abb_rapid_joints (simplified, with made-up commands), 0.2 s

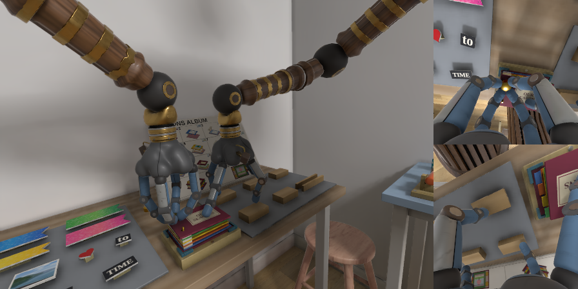R joints -9 58 -101 86 57 -81 61, 409 255 856, 3 -3 -100, 76 65 0, 105, tips 0 -63 179, 153 0 151, 0 62 179, -146 0 158. L joints 90 86 -141 128 49 -56 -145, 327 449 880, 0 0 -100, 95 -32 0, 17, tips 0 20 177, 19 -6 178, -2 -17 175, -17 -2 175. Torso joints 509. Base. Camera -126 467 1125, 94 -29 -19, -31 -95 -8
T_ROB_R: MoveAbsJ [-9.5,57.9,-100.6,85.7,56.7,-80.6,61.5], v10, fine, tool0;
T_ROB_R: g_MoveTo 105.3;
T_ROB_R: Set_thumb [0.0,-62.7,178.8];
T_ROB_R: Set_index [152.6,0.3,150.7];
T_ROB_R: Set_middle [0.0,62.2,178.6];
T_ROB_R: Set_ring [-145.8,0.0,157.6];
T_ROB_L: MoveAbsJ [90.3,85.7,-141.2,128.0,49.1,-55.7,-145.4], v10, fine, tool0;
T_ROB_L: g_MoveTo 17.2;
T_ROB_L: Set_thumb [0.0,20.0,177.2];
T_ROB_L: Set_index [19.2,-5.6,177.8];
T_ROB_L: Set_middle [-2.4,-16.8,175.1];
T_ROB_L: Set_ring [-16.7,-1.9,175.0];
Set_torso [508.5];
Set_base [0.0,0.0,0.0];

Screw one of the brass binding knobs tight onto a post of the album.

T_ROB_R: MoveAbsJ [-9.9,58.0,-100.6,85.3,56.6,-80.9,61.7], v10, fine, tool0;
T_ROB_R: g_MoveTo 105.7;
T_ROB_R: Set_thumb [0.0,-62.9,178.8];
T_ROB_R: Set_index [154.7,0.3,146.6];
T_ROB_R: Set_ring [-145.4,0.0,158.2];
T_ROB_L: MoveAbsJ [88.6,86.7,-142.3,127.8,48.9,-54.1,-149.2], v40, fine, tool0;
T_ROB_L: g_MoveTo 2.0;
T_ROB_L: Set_thumb [0.0,3.0,167.2];
T_ROB_L: Set_index [-7.8,8.4,159.8];
T_ROB_L: Set_middle [5.0,0.5,164.2];
T_ROB_L: Set_ring [0.2,-2.6,165.0];
Set_base [-0.1,0.2,0.0];
